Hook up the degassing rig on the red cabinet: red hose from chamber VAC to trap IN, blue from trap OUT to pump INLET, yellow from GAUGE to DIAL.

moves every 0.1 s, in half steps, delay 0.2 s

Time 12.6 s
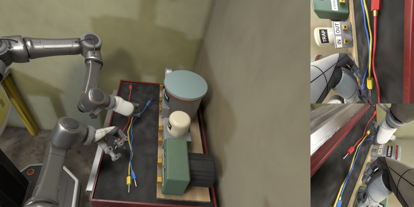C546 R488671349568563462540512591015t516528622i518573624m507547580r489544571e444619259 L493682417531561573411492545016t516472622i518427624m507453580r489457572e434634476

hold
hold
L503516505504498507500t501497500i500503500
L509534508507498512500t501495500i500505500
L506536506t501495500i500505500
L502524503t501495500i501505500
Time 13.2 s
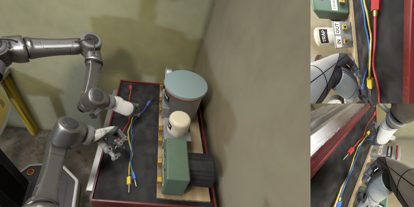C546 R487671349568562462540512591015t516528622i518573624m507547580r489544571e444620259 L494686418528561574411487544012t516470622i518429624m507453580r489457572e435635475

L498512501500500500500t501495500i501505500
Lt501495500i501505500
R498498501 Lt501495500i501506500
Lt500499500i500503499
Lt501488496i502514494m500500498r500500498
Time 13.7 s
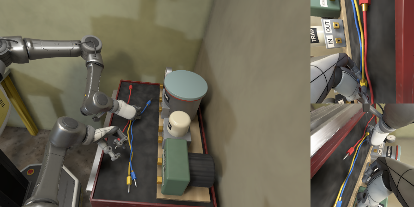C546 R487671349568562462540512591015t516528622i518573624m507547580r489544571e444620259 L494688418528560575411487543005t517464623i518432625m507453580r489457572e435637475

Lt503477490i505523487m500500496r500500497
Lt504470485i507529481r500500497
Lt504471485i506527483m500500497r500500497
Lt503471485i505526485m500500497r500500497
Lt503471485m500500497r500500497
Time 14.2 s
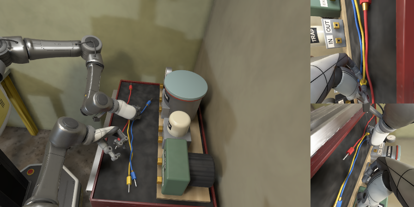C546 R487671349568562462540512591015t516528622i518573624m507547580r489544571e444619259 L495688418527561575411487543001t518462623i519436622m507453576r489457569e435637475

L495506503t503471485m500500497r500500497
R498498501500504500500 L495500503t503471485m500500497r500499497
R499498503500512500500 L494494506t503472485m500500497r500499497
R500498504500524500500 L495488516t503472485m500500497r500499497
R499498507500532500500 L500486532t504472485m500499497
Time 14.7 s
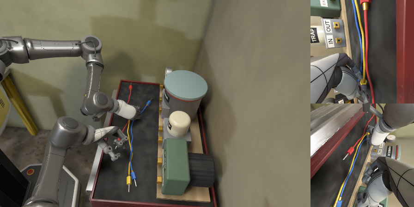C546 R487671349567563459543512589015t516528622i518573624m507547580r489544571e445620261 L494687418527561575411487543001t518462623i519436623m507453571r489456563e434636475

R499498507500538500500e532506557 L503488558t503473487i504524486r500499498e476480543
R499498507499540498500 L506494579t502479490i503520490m500499498e464478559
R499496507499540498500 L506500588t502484493i502514494m500499498r500499498e458486563
R500498504500540500500 L505504582t501486494i502513495r499498499e460488555
R502498503500540500500 L505506557t501486494e473496534
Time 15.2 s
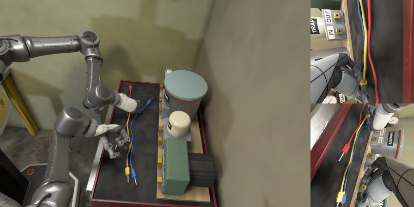C546 R487671349552563442567511573015t516528622i518573624m507547580r489544571e453622275 L496686432527560575411486543002t518462623i519436623m507452567r489455560e427632487

R503498501499536498500e519494554 L502508529500500500500t502486494m500500501e489500513
R501498502499528498500e515482542 L499508510t502485494e494506506
R500498500500518500500e509480527 L498504504t502485494
R497498499500508500500 Lt502485494
Lt502485494
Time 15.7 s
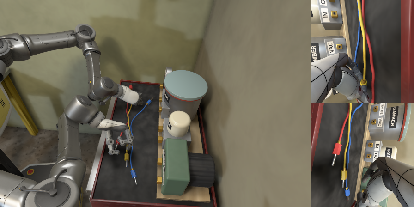C546 R487671349531563429587511548015t516528622i518573624m507547580r489544571e457620286 L497688443527561575411486544003t517463623i519436623m507451567r488453559e423632493

L499500498t502482493i503515493r500501501
Lt501485494i502512494
Lt502482493i502515493
Lt502479491i502518491
R499498498 Lt503477489i504520489
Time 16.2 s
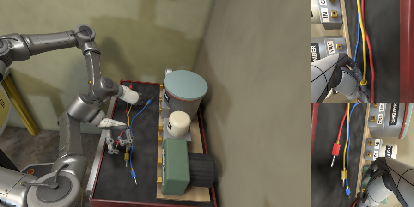C546 R487671349531563428587511547015t516528622i518573624m507547580r489544571e457620287 L497688443527561575411486543003t517463623i519437623m507451567r488454560e423632493

R501498497 Lt503474487i502522487
R501500497 Lt504471485i500523485
Lt504472486i503523486
Lt504471486
Lt504470485i505525485
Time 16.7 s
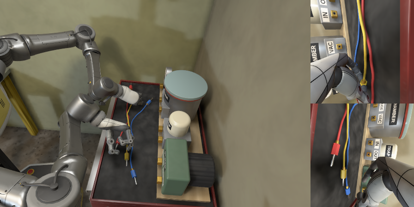C546 R488671349531563428587511547015t516528622i518573624m507547580r489544571e457620286 L497688442527561575411486543002t517463623i519437623m507451567r488454560e423632493

Lt504471486i504524486
R498498501500502500500 Lt502486494i502512494
R497500502e503490505 L500500500t500500499i501500500
R494502506500504500500e504480516 Lt500501500
R493504511500506500500e506484519 L497500499i500499500
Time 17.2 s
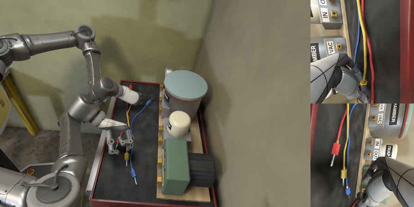C546 R488671349530563428588511547015t516528622i518573624m507547580r489544571e457619287 L497688442527561575411486543004t517464623i520437623m507451567r488454560e423632492

R493508516500508500500e508492526 L496492500t500499500
R492510518500508500500e507494533 L497482499t500501500i499499500
R490508519500508500500e506490540 L501466497t499505500i499495500m500500501r500500501
R487512521500508500500e508494535 L503454494500502500500t499509499i498490500m500501506r500502505
R487512521500508500500e506494540 L512456489499510498500t499506499i498492500m500502508r501503507
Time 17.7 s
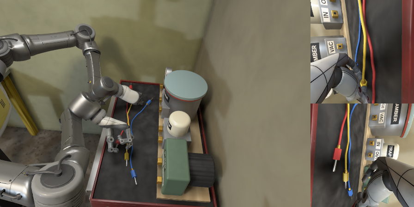C546 R486673353526563426590511541015t516528622i518573624m507547580r489544571e459616295 L497686443527561575411486543007t517466623i519435623m507451568r488454560e423630493

R488512520500508500500e506494538 L521470484498518497500i499497500m500502508r501502507
R491510521500508500500e505492536 L528490480500528496500m500500506r500501505
R490512519500508500500e503498537 L535508476500536496500t500499500m500500504r500500504
R491510517502508499500e502496529 L536516478499538494500
R490508515502508499500e501492527 L530514481496538493500i500500501
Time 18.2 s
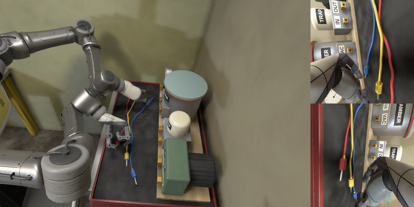C546 R484677359520562424593511534015t516528622i518573624m507547580r489544571e460614305 L503679439539560569419488557017t516473622i518427623m507453578r489457569e422626494

R494504510500506500500e500488525 L522512485497532495500m500500501
R495502507500504500500e500486521 L513506490498524497500
Re499488514 L506502494499514498500
hold
hold
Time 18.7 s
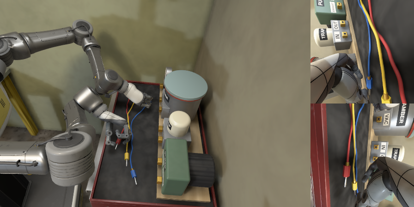C546 R482678362516562424595511529015t516528622i518573624m507547580r489544571e460611311 L510682434559559555437492577016t516472622i518426624m507453580r489457571e419628497

hold
hold
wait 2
L497498495
hold
hold
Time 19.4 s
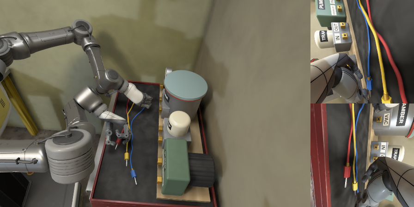C546 R482678362516562424595511529015t516528622i518573624m507547580r489544571e460610311 L510683434559560554437492578016t516472622i518426624m507453580r489457571e419628498

L499498498
hold
L500502500t500498500i500503500
L504518507t501495500i501506500
L509532511t501495500
L507530508501500497500t501495500i501506500
L501520502t501495500i500506500
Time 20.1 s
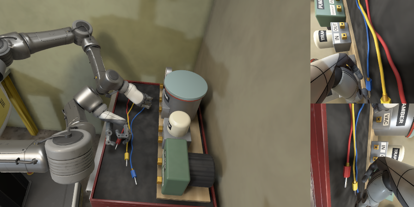C546 R482678362516563424595511529015t516528622i518573624m507547580r489544571e460611311 L511686435559560554437492578011t516469622i518431624m507453580r489457571e418631497

L497510499t500498500i500506500
Lt500493498i501507497m500500499r500500499
Lt502483493i504517490m500500497r500500497
Lt503473488i506525484m500500496
Lt503473487i505524485r500500497
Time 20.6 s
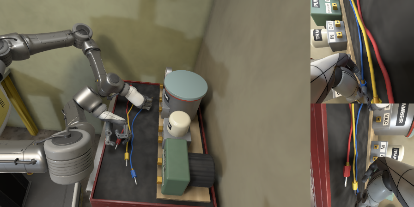C546 R482678362516563424595511529015t516528622i518573624m507547580r489544571e460611311 L512688435560559554437493578005t517465622i518435624m507453579r489457571e418633497

Lt503473487i504523487m500500497r500500497
Lt503473487m500500497r500500497
Lt503473487m500500497r500500497
Lt503473487m500500497r500499497
Lt503473487m500500497r500499497
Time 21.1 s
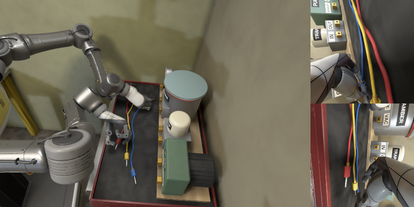C546 R482678362516563424595511529015t516528622i518573624m507547580r489544571e460611311 L512689436560559554437493578002t517463622i519437622m507453573r489457565e418633497

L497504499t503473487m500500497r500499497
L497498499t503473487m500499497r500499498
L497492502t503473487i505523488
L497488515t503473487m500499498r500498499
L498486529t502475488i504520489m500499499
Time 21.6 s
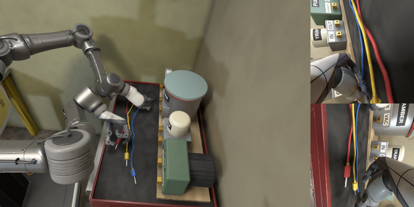C546 R482679362516563424595511529015t516528622i518573624m507547580r489544571e460611311 L512689436560559554437492578002t517463622i519437622m507453569r489455561e418633498

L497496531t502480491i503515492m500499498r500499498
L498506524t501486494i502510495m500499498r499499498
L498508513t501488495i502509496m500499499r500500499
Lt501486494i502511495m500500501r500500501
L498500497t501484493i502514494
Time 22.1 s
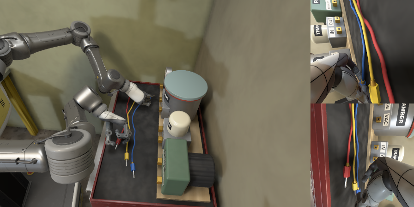C546 R482678362516563424595511529015t516528622i518573624m507547580r489544571e460610311 L512688443560559554437492578003t517463622i519437623m507451566r489453559e414632501

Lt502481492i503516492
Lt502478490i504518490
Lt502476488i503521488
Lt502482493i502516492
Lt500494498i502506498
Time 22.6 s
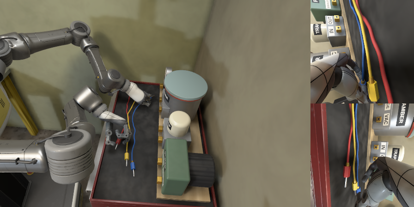C546 R482678362516563424595511529015t516528622i518573624m507547580r489544571e460611311 L512688443560559554437492578003t517463622i519437622m507451567r489453560e414632501

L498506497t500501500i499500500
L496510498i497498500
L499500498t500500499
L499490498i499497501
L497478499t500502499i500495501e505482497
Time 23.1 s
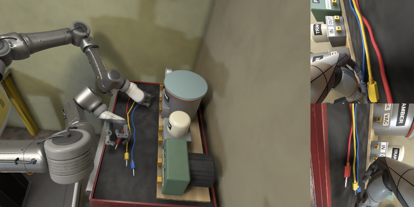C546 R482678362516563424595511529015t516528622i518573624m507547580r489544571e460611311 L512688442560559554437493578006t517466622i522437622m507451567r489453560e414632501

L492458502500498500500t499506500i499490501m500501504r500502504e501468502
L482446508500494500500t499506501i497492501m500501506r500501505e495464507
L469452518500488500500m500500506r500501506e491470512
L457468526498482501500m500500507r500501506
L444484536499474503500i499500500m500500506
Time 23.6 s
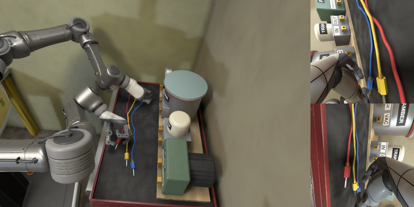C546 R482679362516563424595511529015t516528622i518573624m507547580r489544571e460611311 L510680444558559556435493576015t516471622i519427624m507452572r489454564e412625503

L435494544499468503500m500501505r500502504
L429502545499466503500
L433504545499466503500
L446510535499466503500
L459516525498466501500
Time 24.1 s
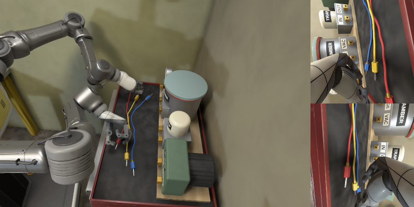C546 R482678362516563424595511529015t516528622i518573624m507547580r489544571e460611310 L494678455542561567419493558016t516472622i518427624m507453580r489457571e405623509

L476520514499466503500e524518482
L487518505501470502500e534514474
L496512500501478502500
L497510499501486502500
L498500497500492500500
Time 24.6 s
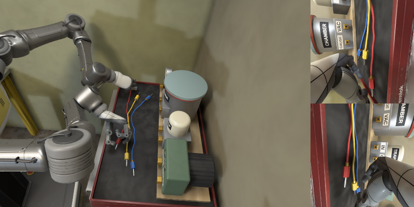C546 R482679362516563424595511529015t516528622i518573624m507547580r489544571e460610311 L485682461520563575405492532016t516472622i518427624m507453580r489457571e409627506

L498498497
hold
hold
L502516503500502500500t500498500i500502500
L507532508t501495500i501505500
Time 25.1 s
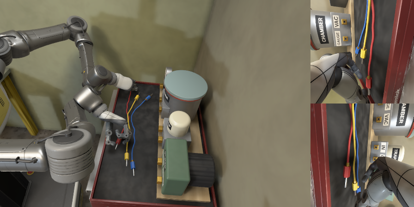C546 R482678362516563424595511529015t516528622i518573624m507547580r489544571e460610311 L485683461517563576404492528016t516472622i518427624m507453580r489457571e410627505

L504534507500502500500
L501522502t501495500i501505500
L499510498t501495500i500505500
L496508498t501495500
Lt500499500i500501500
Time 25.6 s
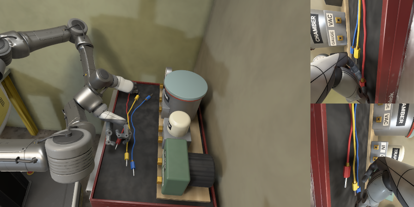C546 R482678362516563424595511529015t516528622i518573624m507547580r489544571e460610311 L487688463518563576405492529007t517466622i518432624m507453580r489457571e410631505

Lt501490496i502510495m500500499r500499499
Lt502480491i504520489m500500496r500500497
Lt503473487i506527484r500500497
Lt503475488i505523488m500500497r500500497
Lt503474488m500500497r500500497
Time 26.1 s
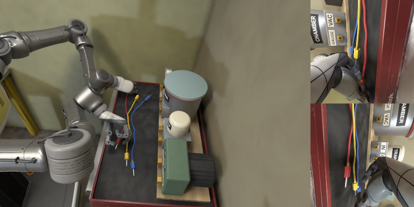C546 R482679362516563424595511529015t516528622i518573624m507547580r489544571e460610311 L487689463518563576405493529002t518462621i519436621m507453576r489457568e410631505

Lt503474488m500500497r500500497
Lt503474488m500500497r500499497
L496504500t503474488m500500497r500499497
Re499494503 L496496500t503474487m500500497r500499497
Re498484505 L497482499t503474487m500500497r500499497
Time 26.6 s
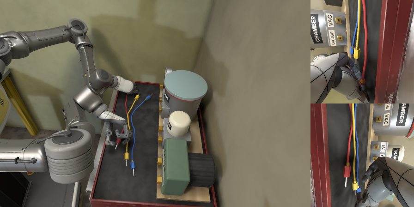C546 R482678362516563424595511529015t516528622i518573624m507547580r489544571e460610311 L487689463518563576405492529001t518462622i519435622m507453572r489456564e410631505

R498498501e498480513 L495462496502506499500t503474487m500499497
R497498502e498480513 L492446486502512499500t502479490i504519491r500499498
R495498503e498482513 L486448476503522501500t501484493i502514494m500499498r500499498
R497498502e497484515 L486460467504528502500t501489495i502509497m500499498r500499499
R497500502e497484515 L487476457504534502500t501489495m500499499r500499500
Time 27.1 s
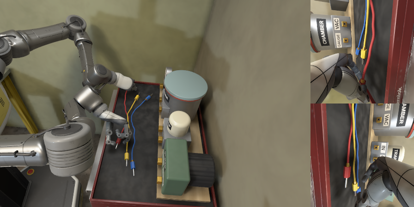C546 R482679363516562424595511529015t516528622i518573624m507547580r489544571e460605313 L486680460525562574408492538002t518462622i519436622m507452568r489454560e408625507

R498500504e497486515 L489486449504536502500t501488495
R498498504e496482514 L494492444502538503500t501487495i502511496m500500501
R497500502e496482514 L500492443501538502500t501484493i502513494
R497500502e495482516 L506494441503536501500t502481491i502516492
R498498504e495482516 L512496440504536502500t502479490i502518490
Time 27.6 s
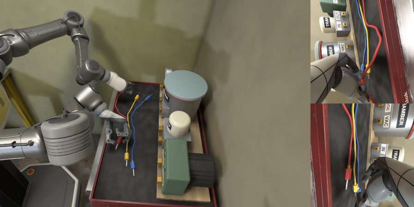C546 R482679364516562424595511529015t516528622i518573624m507547580r489544571e459600317 L485676445549561563427488568002t518462622i520436622m507451567r489453560e406622508

R498498504e495484516 L519498441504538502500t503476488i504520489
R498498504e496486514 L526498440501538502500t503474487i501522487
R497500502e495486516 L531500441501538502500t503474487
R497500502e494482515 L537500443504538502500t504474487
R498498504 L544502443504538502500t504474487
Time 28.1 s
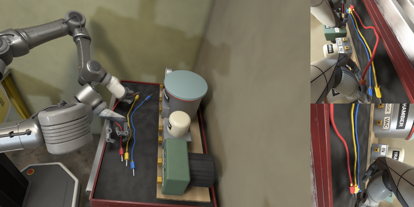C546 R482679365516562424595511529015t516528622i518573624m507547580r489544571e457595321 L493676430566560546454484587002t518462622i519436622m507451567r489453560e410621505

R498498504 L551504444501538502500t504474487
R498498504 L554506453501538502500t504473486
R497500502 L552508466504536502500t504473486
R497500502 L544508480504536502500t504473486
R497498502 L534506490501534502500t504473486i505522488
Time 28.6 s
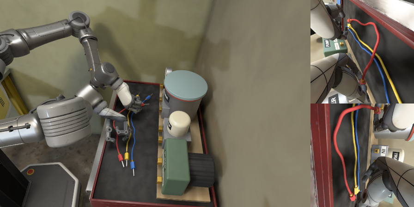C546 R481679367516563424595511529015t516528622i518573624m507547580r489544571e457594324 L505678418576560526483480597002t518462622i519436622m507451567r489453560e418618499

L519504496501526502500t504473486
L509500500500516500500t504473486
L503498498500508500500t504473486
Lt504473486
Lt504473486
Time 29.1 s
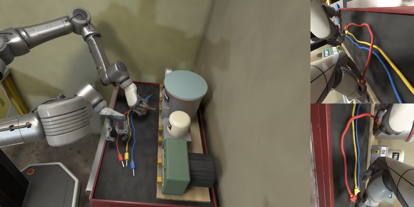C546 R481679367516563424595511529015t516528622i518573624m507547580r489544571e457594324 L511679416579561511503479598002t518462622i519436622m507451567r489453560e419612497

Lt504473486
Lt504473486
Lt504473486
Lt504473486
L502500499501500497500t504473486
L505502502500500496500t504473486
L513502499t504473486
L523498496t504473486
L527496494t504473486
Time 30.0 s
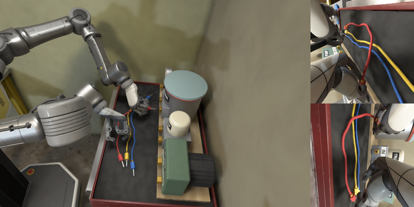C546 R481679367516563424595511529015t516528622i518573624m507547580r489544571e457594324 L513680416580559510502479598002t518462622i519436622m507451567r489453560e420614496

L521496497t504473486
L514498497t504473486
L508498498t504473486
L510500497t504473486
L512500498t504473486
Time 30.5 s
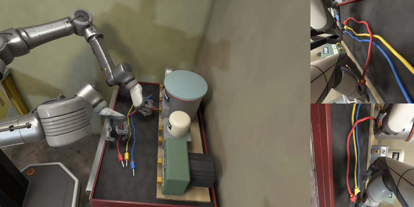C546 R481679367516563424595511529015t516528622i518573624m507547580r489544571e457594324 L518679416580559510503479598002t518462622i519436622m507451567r489453560e422613494

L514500497t504473486
L517500497t504473486
L521500497t503473486
L526500497t503473486
L525500495t503474487
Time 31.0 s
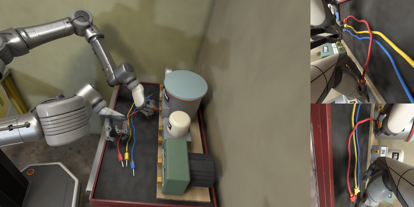C546 R481679367516562424595511529015t516528622i518573624m507547580r489544571e457594324 L520680416580559510502480598002t518462621i519436622m507451567r489453560e424612492

L520500495t503473487
L516500496t503474488i505523486
Lt503474489
Lt503474489
Lt503474489
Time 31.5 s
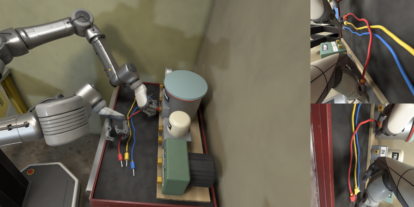C546 R481679368516562424595511529015t516528622i518573624m507547580r489544571e457594324 L523680416580559510502480598003t518463621i519436622m507451567r489453560e425612490

L512500498t503473488i504522487
L502500499t503473489
L492500498t503473489
L490500499t503473488
Lt503473488
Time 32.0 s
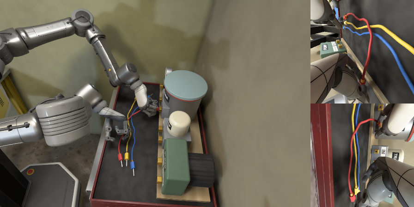C546 R481679367516563424595511529015t516528622i518573624m507547580r489544571e457594324 L523680416580559511502479598003t518463622i520437622m507451567r489453560e425612491

L494500497t503473487
Lt503474487
Lt502480491i503518490
L498500497t501493497i501506497
L501498497t500501500i501500500
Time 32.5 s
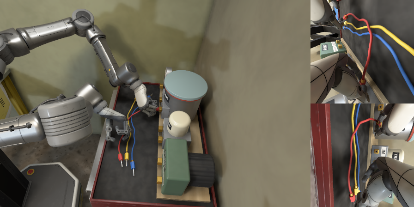C546 R481679367516563424595511529015t516528622i518573624m507547580r489544571e457594324 L522680416580559511502479598003t518463622i519437622m507451567r489453560e424612491

R497500490500496500500 Li501499500
R496502481500490500500 L499496498i500499500
R493506467501480497500 L492488498t500501500i500499500
R491508455502472496500 L484476495t500503500i500497500
R488508447501468497500 L471458493t499508500i499493500m500501504r500501503
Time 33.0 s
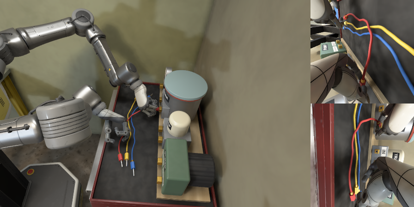C546 R481680363525562426591510539015t516529622i518573624m507547580r489544571e457593320 L522678416580559511502479598006t517465622i520434622m507451567r489453560e424611491

R489508449501470497500 L462446489i498492501m500502507r500503506
R490508462501478497500 L467452494t499504500i498496501m500502508r500503507
R492504474502484499500e496498468 L476468495m500500507r500502507
R498502488500492500500 L490486499m500500505r500500505
Lr500500503
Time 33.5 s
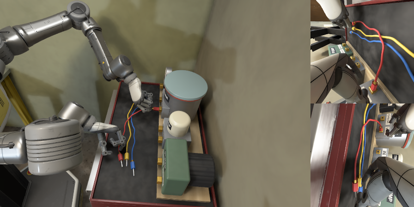C546 R480682354541562433582508557015t516528622i518573624m507547580r489544571e456592305 L515668414580559511502479598015t516472622i518427623m507453576r489457568e420603494

Lm499500502r500500502
hold
R499500498 Lm500500501
R507512492500498500500
R513524486500494500500 L496498498
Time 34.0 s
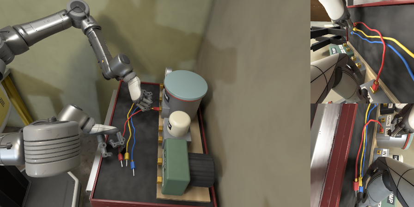C546 R480682354541562434581508558015t516528622i518573624m507547580r489544571e456592305 L515668415580559510502479598015t516472622i518427623m506453580r489457571e420603494

R500518484
R483506487
R474500491
R478498494
R486498496
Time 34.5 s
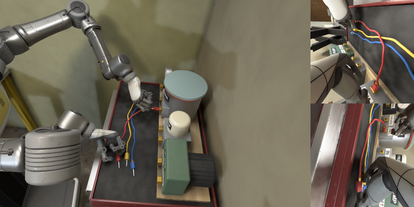C546 R479686351543562435579508560015t516528622i518573624m507547580r489544571e457595302 L515668414580559511502479598015t516472622i518427623m507453580r489457571e420603494

hold
hold
hold
R505512502t500501500i500498500
R511522503t501505500i500495500e505516509
